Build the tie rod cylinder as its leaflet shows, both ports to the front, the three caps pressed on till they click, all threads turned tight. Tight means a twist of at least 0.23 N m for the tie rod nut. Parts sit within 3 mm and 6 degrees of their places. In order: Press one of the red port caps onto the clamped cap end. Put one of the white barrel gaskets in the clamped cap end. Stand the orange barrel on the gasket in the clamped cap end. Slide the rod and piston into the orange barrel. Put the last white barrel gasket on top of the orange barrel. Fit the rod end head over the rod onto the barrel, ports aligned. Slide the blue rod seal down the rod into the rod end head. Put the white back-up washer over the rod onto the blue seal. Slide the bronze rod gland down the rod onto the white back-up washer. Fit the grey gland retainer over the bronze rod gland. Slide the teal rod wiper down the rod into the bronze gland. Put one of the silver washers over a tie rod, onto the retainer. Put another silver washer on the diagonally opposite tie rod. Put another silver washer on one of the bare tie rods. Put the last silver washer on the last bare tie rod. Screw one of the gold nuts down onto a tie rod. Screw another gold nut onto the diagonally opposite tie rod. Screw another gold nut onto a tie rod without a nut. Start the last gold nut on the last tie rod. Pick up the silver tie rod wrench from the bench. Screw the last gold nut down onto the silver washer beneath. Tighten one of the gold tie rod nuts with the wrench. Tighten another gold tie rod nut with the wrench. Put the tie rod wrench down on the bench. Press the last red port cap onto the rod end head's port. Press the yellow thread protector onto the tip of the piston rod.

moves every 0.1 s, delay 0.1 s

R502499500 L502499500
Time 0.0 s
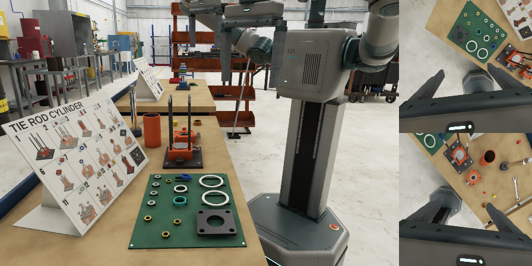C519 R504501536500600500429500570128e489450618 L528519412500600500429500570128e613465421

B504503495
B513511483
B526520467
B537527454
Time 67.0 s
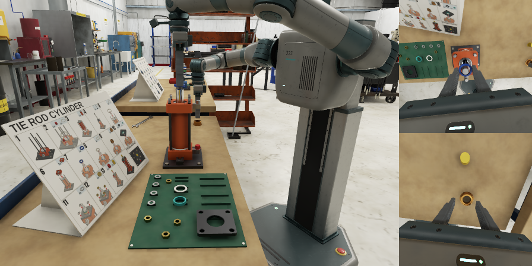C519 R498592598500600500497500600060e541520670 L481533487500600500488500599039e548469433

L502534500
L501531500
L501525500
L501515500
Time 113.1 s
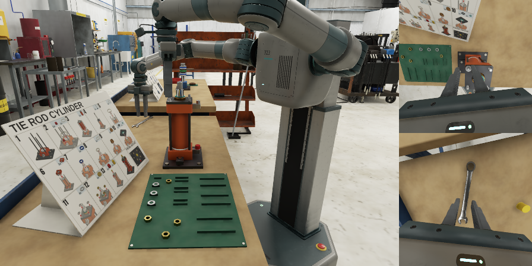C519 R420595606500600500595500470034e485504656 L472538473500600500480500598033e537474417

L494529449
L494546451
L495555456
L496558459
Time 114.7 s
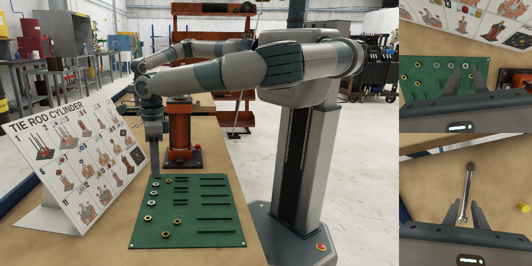C519 R420595606500600500595500470034e485504656 L466592432500600500480500598033e544507402

hold
hold
hold
L501499501
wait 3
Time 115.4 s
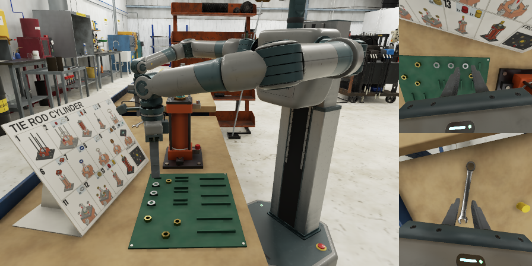C519 R420595606500600500595500470034e485504656 L466592432500600500480500598033e544507402

hold
L501511499
L501522499
L501528499
L501525499
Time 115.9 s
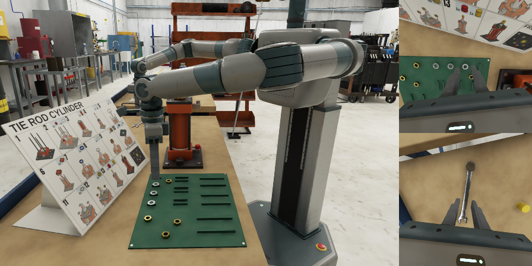C519 R420595606500600500595500470034e485504656 L466596432500600500480500598033e543510402

L502516500
L502508500500500501500
hold
hold
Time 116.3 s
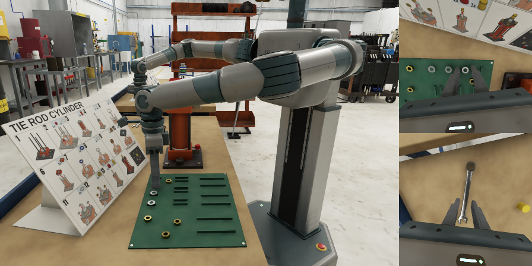C519 R420595606500600500595500470034e485504656 L466601432500600500480500598033e543513402

hold
L501499500500500500467
hold
hold
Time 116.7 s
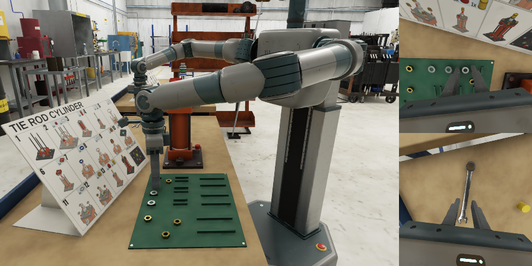C519 R420595606500600500595500470034e485504656 L466601432500600500480500598020e543513402

hold
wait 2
L503481504
L505461510
L509441521
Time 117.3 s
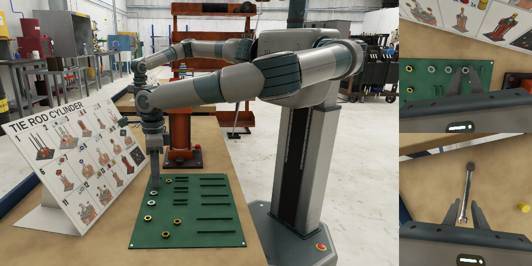C519 R420595606500600500595500470034e485504656 L466599432500600500480500598019e544510402

L513431531
L516427539
L518425542e498454507
L519424544
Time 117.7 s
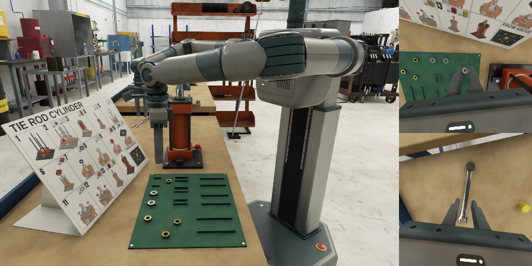C519 R420595606500600500595500470034e485504656 L469578441499600500480500598019e544497402

L519424545
L519424545
L518424545
L518424546
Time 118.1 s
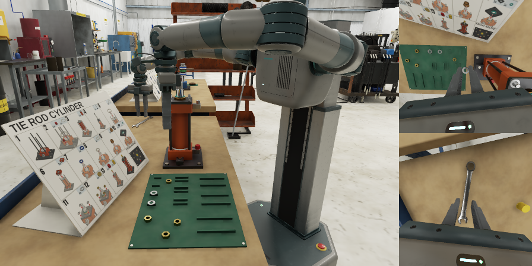C519 R420595606500600500595500470034e485504656 L474555455499600500480500598019e544482406

L519426547e495454526
L522432552e495455529
L524441558
L527458566
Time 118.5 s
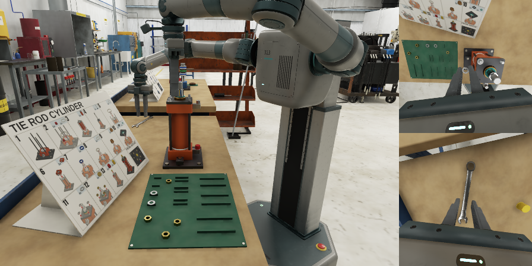C519 R420595606500600500595500470034e485504656 L480532471499600500480500598019e542468414

L527478568
L524503560
L519523546
L513538529e485515512
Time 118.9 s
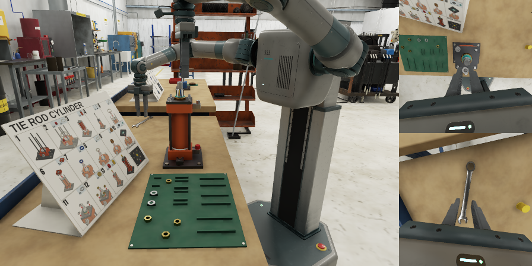C519 R420595606500600500595500470034e485504656 L488526491500600499480501598019e538463424

L508544515e488520504
L504534506
hold
hold
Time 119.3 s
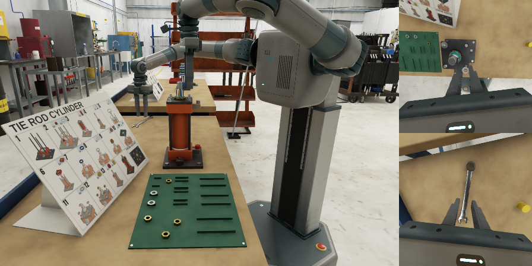C519 R420595606500600500595500470034e485504656 L490538496500600500480500598019e535468424

L502502500
hold
hold
hold
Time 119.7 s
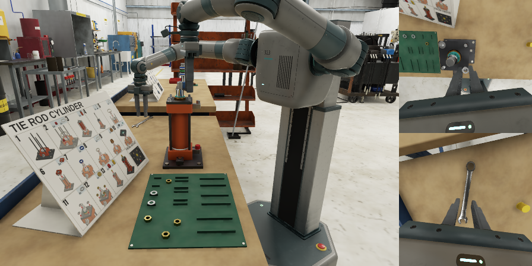C519 R420595606500600500595500470034e485504656 L490540496500600500480500598019e535469424

hold
L502503499
L502506499
L502510499
L501511499
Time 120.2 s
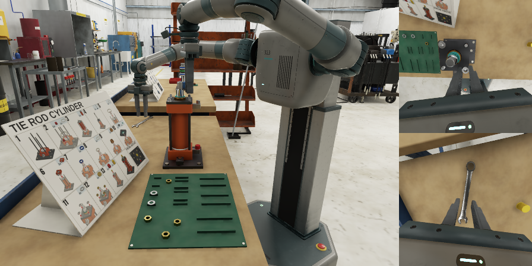C519 R420595606500600500595500470034e485504656 L490541496500600500480500598019e535470424

L501512499
L501511500
L502508500
hold
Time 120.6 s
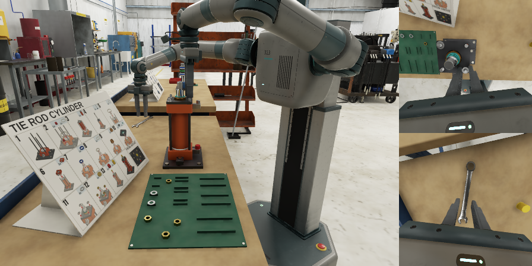C519 R420595606500600500595500470034e485504656 L490545496500600500480500598019e534472424

hold
hold
L502500500500500500510
L502496500500500500506
L502481500
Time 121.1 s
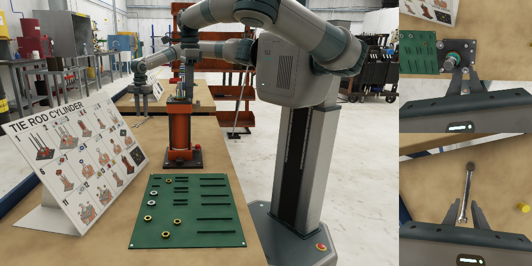C519 R420595606500600500595500470034e485504656 L490545496500600500480500598030e534472423

L501463499
L500447494
L498443487500500500507e513472500
L494452472
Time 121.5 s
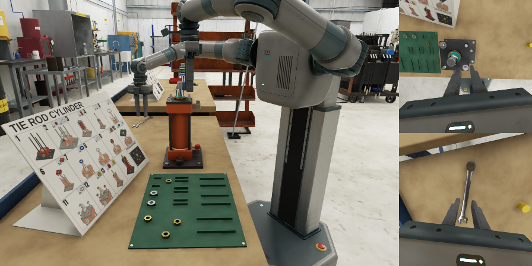C519 R420595606500600500595500470034e485504656 L490537496500600500480500598025e536468424

L488467456
L484489442
L482507434
L482525435
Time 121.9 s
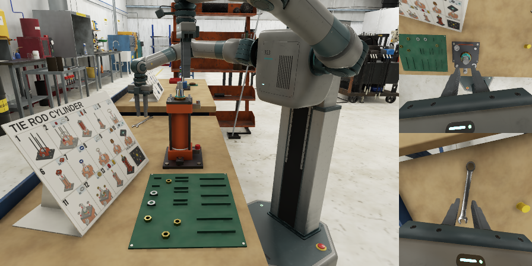C519 R420595606500600500595500470034e485504656 L485525482500600500480500598032e542465416

L483536440
L486545447e507531475
L487550452
L488551455
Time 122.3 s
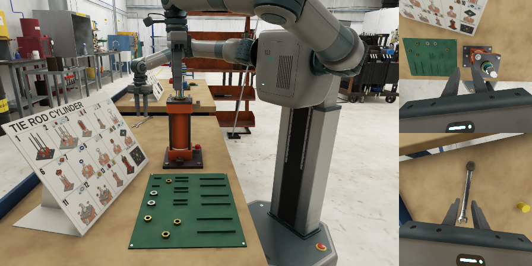C519 R420595606500600500595500470034e485504656 L480536464500600501480500598032e545474407

L489553456
L489553457
L489553457
L488553457
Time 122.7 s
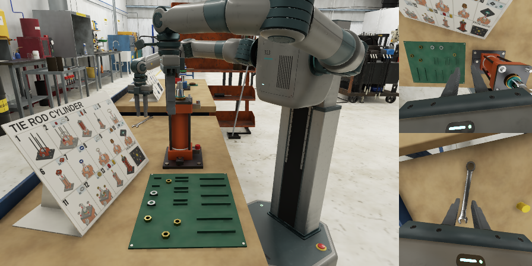C519 R420595606500600500595500470034e485504656 L476551452501600500480500598032e546483403

L489553457
L489552457
L489553457e502531494
L488553457
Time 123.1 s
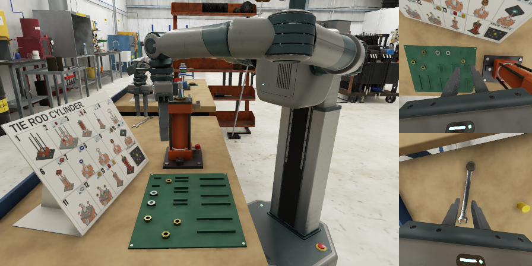C519 R420595606500600500595500470034e485504656 L471570437501600500480500598032e548496398

L489552457
L490549460
L491542465
L494529475
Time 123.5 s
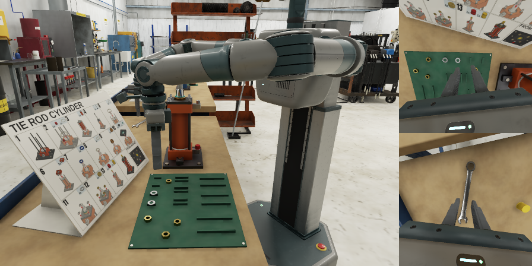C519 R420595606500600500595500470034e485504656 L467586424501600501480500598032e548505398

hold
hold
hold
hold
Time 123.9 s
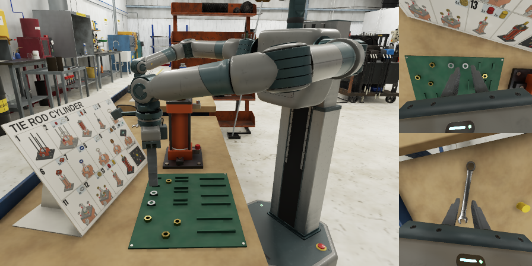C519 R420595606500600500595500470034e485504656 L466592419500600500480500598032e547508398

hold
L501512500
L501523500
L502528500
L501525500
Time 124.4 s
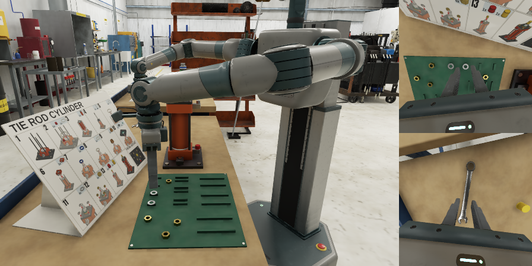C519 R420595606500600500595500470034e485504656 L466595419500600500480500598032e547510398

L502516500
hold
hold
hold
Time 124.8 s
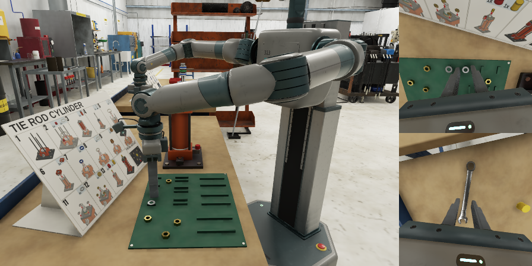C519 R420595606500600500595500470034e485504656 L466601419500600500480500598032e547514399

L501500500500500500468
hold
hold
hold
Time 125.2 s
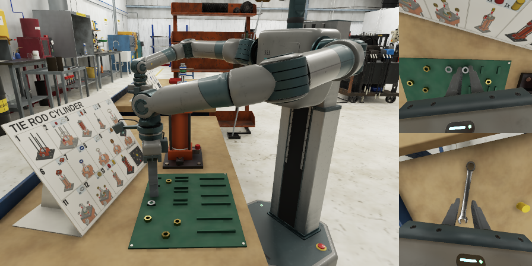C519 R420595606500600500595500470034e485504656 L466601419500600500480500598019e547514399

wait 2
L502482505
L502464512
L503446525500502501500
L504437537500503500500
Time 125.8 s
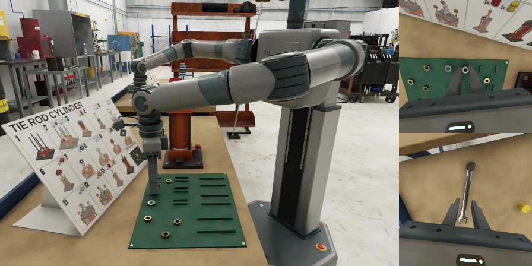C519 R420595606500600500595500470034e485504656 L466596421500600500480500598019e547509398

L505434546500503500500
L506434550500503499500e489460514
L506434553501503499500
L506434553501504500500
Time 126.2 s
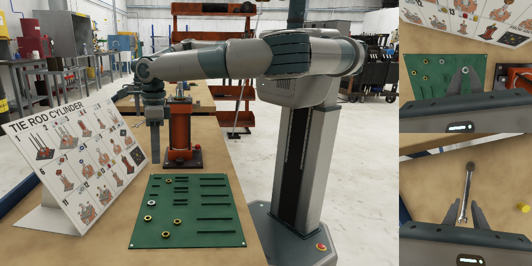C519 R420595606500600500595500470034e485504656 L467576435499600499483500599019e545496401

L507433553501504500500
L507433554500504500500
L506434554500503499500
L506435556500504499500
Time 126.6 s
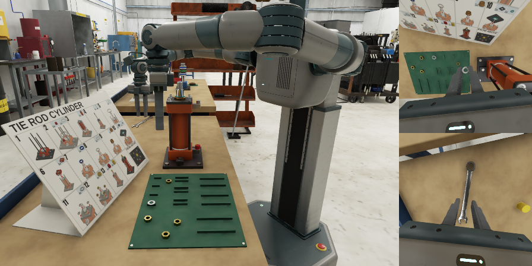C519 R420595606500600500595500470034e485504656 L469555452499600500487500599019e541484408

L507438557500504499500
L507441560500504500500e485463538
L508446564500504500500e484466542
L508452567501504500500e483469546
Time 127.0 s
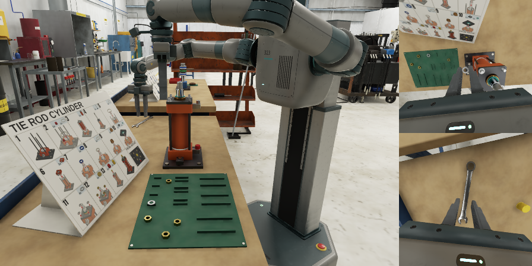C519 R420595606500600500595500470034e485504656 L470536470500600499491501600019e537472419

L507464564501504500500
L506479557501504500500
L505502544
L504523530500502500500
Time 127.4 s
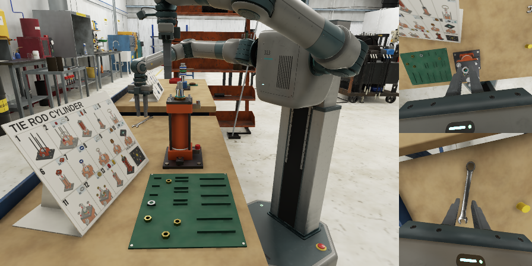C519 R420595606500600500595500470034e485504656 L472525489500600500495500600019e532467431

L503539517
L502544507
L502534503
hold
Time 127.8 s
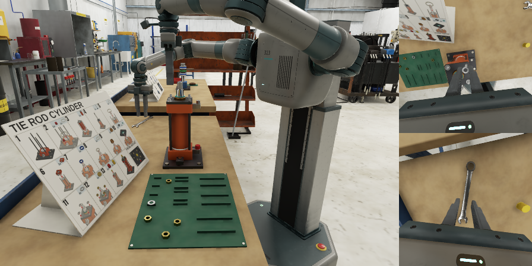C519 R420595606500600500595500470034e485504656 L472536495500600500497500600019e529473432

hold
L502501500
hold
hold
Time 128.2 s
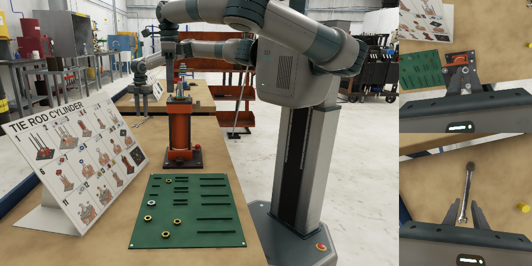C519 R420595606500600500595500470034e485504656 L472540495500600500497500600019e529474432

hold
L501503499
L501506499
L501510499
L502511500
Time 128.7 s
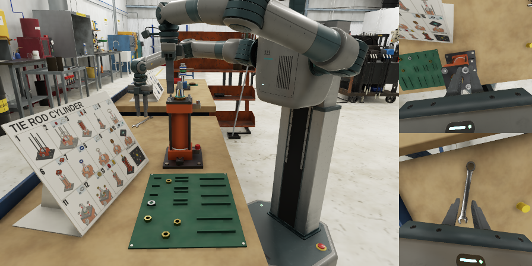C519 R420595606500600500595500470034e485504656 L472541495500600500497500600019e529475432

L502512500
L502511500
L501510499
hold
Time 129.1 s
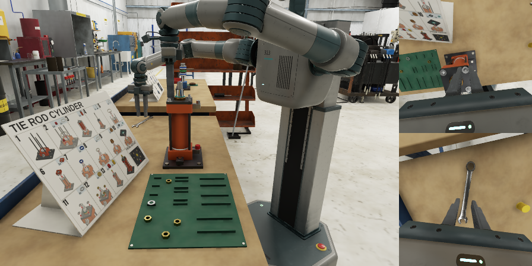C519 R420595606500600500595500470034e485504656 L472545495500600500497500600019e528477431

hold
hold
L501500499500500500510
L501496499500500500506
L501480499e502488504
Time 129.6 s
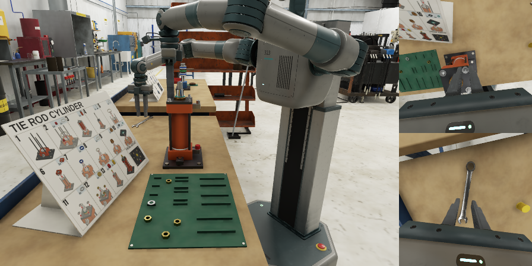C519 R420595606500600500595500470034e485504656 L472545495500600500497500600029e528477431

L501461499e505477506
L502444497
L502439491500499501507
L501453480500497500500
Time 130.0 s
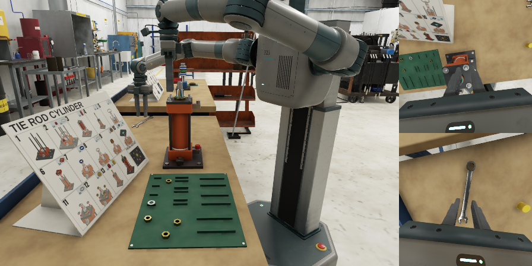C519 R420595606500600500595500470034e485504656 L472534495500600500497500600025e530469432

L500475465500495500500
L498502448500493500500
L497521435500491500500
L497536429500490500500
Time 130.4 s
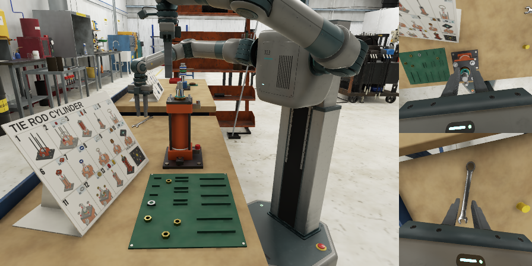C519 R420595606500600500595500470034e485504656 L472526486500600500492500600032e534467428

L498543430500490500500e517527459
L498547434500491500500
L498548438500491500500
L498548442500492500500
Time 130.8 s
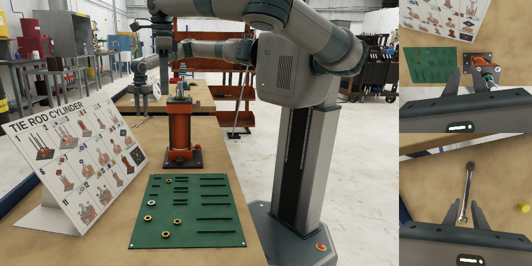C519 R420595606500600500595500470034e485504656 L470540462500600500481500598032e540477412

L498549444500492500500
L499549446499493501500
L499549446499493501500
L499549447499493501500
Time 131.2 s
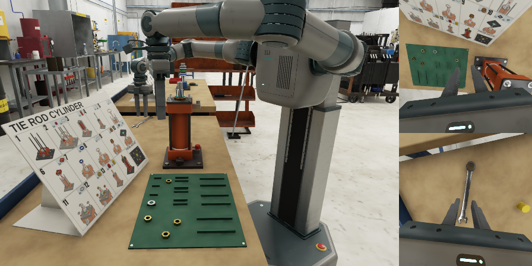C519 R420595606500600500595500470034e485504656 L469556445500600500473500596032e545487403

L498549447500492500500
L498549447500492500500
L498549447500492500500
L498549447499493501500
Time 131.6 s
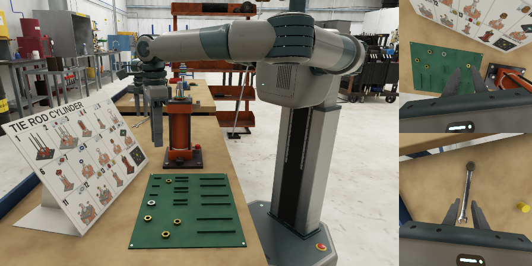C519 R420595606500600500595500470034e485504656 L468571428500600501465499594032e548497398

L499549448499493501500e506528493
L499545451499493501500
L499540457500494501500
L500527470
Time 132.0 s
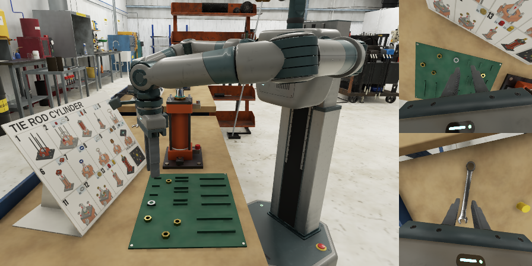C519 R420595606500600500595500470034e485504656 L467585414500600500459500591032e549504396

L500515483
L501505493499499500500
hold
hold
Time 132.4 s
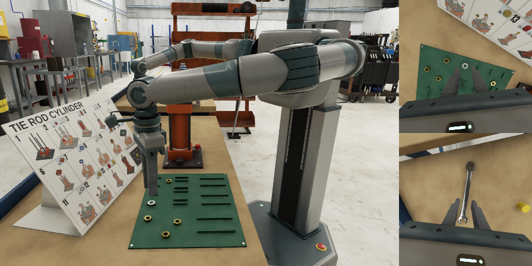C519 R420595606500600500595500470034e485504656 L466592407500600500455500589032e550508396

hold
L501511499
L501522499
L502528500
